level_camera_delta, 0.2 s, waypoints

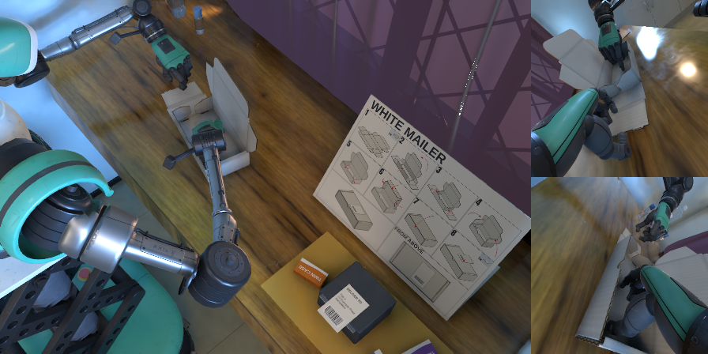R -137 1168 844, 21 97 12, -40 -2 92, 44, tips 10 6 124, 14 86 125, 6 44 73, -10 40 65, -21 40 58. L -247 1164 1068, 15 98 -16, -64 22 73, 23, tips 16 -20 107, 16 -73 107, 6 -44 73, -10 -40 65, -21 -39 58. Base. Camera 1185, 0 84 55, 100 0 0

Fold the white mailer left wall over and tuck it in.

R500511498500500502498t505501501i501500500m500500500r500500500l501500499 L504502501500501501505t500503499i500496500m500500501r500500501l500500501 B500500500
